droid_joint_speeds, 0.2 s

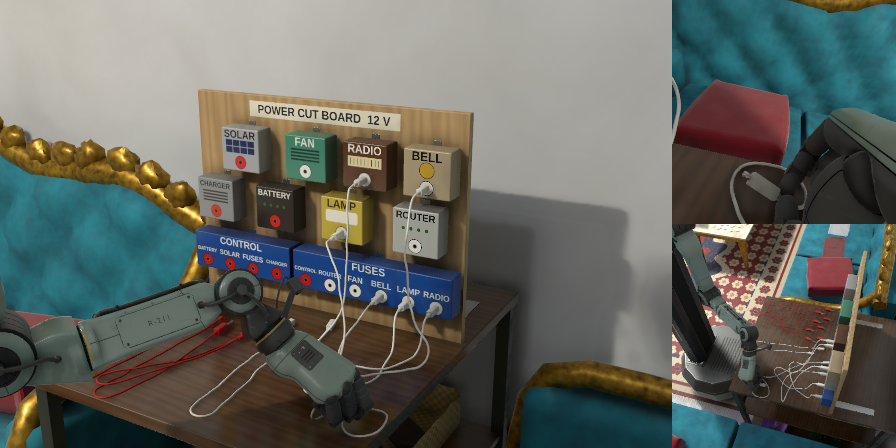R joints 33 3 96 -30 -68 78, 495 -369 16, 36 -10 -93, -19 -98 3, 0, tips 20 47 129, 25 65 131, 8 54 76, -13 52 67. Torso joints 645. Base. Camera -471 -949 694, 81 50 -31, 52 -85 -1

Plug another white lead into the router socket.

[-0.04, 0.06, -0.22, -0.06, 0.12, 0.13, 1.00, 0.000, 0.000, 0.000, 0.000, 0.000, 0.000, 0.000, 0.000, 0.000, 0.000, 0.000, 0.000, 0.000, 0.000, 0.000, 0.00]
